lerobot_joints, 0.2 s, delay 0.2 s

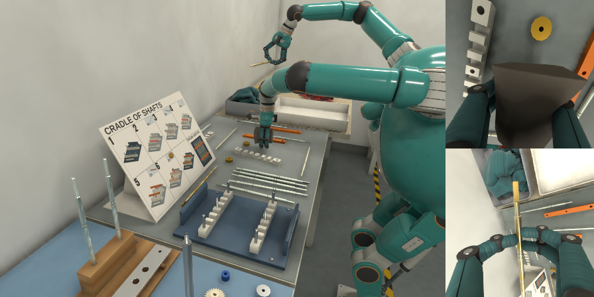R joints 141 79 -116 89 104 -67 -132, 605 -342 315, 40 -5 -91, -88 24 -40, 2, tips 0 -10 129, 12 9 130, -12 9 130. L joints 110 23 -98 67 -77 69 -21, 532 -29 34, -1 1 -100, 9 -100 -1, 13, tips 0 16 146, 12 -15 147, -12 -14 147. Torso joints 439. Base. Camera 288 1088 554, 33 -84 -43, -93 -37 1
{"right_j1.pos": 141.3, "right_j2.pos": 79.2, "right_j3.pos": -116.2, "right_j4.pos": 89.0, "right_j5.pos": 104.0, "right_j6.pos": -67.5, "right_j7.pos": -132.2, "right_grip.pos": 2, "right_thumb_x.pos": 0.0, "right_thumb_y.pos": -10.5, "right_thumb_z.pos": 128.7, "right_index_x.pos": 11.5, "right_index_y.pos": 8.9, "right_index_z.pos": 129.6, "right_middle_x.pos": -11.5, "right_middle_y.pos": 9.3, "right_middle_z.pos": 129.6, "left_j1.pos": 109.9, "left_j2.pos": 23.3, "left_j3.pos": -98.1, "left_j4.pos": 67.0, "left_j5.pos": -77.3, "left_j6.pos": 69.3, "left_j7.pos": -21.0, "left_grip.pos": 10, "left_thumb_x.pos": 0.0, "left_thumb_y.pos": 16.0, "left_thumb_z.pos": 145.6, "left_index_x.pos": 11.5, "left_index_y.pos": -14.6, "left_index_z.pos": 147.0, "left_middle_x.pos": -11.5, "left_middle_y.pos": -13.9, "left_middle_z.pos": 146.6, "t1.pos": 438.5, "forward.pos": 0.0, "left.pos": 0.0, "turn_left.pos": 0.0}

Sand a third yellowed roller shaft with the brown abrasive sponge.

{"right_j1.pos": 141.2, "right_j2.pos": 79.2, "right_j3.pos": -116.1, "right_j4.pos": 88.9, "right_j5.pos": 104.1, "right_j6.pos": -67.4, "right_j7.pos": -132.3, "right_grip.pos": 0, "right_thumb_x.pos": 0.0, "right_thumb_y.pos": 4.8, "right_thumb_z.pos": 118.3, "right_index_x.pos": 11.5, "right_index_y.pos": -3.8, "right_index_z.pos": 122.1, "right_middle_x.pos": -11.5, "right_middle_y.pos": -7.1, "right_middle_z.pos": 116.9, "left_j1.pos": 108.2, "left_j2.pos": 22.3, "left_j3.pos": -98.8, "left_j4.pos": 65.8, "left_j5.pos": -78.3, "left_j6.pos": 67.9, "left_j7.pos": -21.2, "left_grip.pos": 8, "left_thumb_x.pos": 0.0, "left_thumb_y.pos": 14.4, "left_thumb_z.pos": 145.2, "left_index_x.pos": 11.5, "left_index_y.pos": -12.6, "left_index_z.pos": 146.4, "left_middle_x.pos": -11.5, "left_middle_y.pos": -12.2, "left_middle_z.pos": 146.9, "t1.pos": 438.6, "forward.pos": -0.2, "left.pos": 0.1, "turn_left.pos": 0.0}
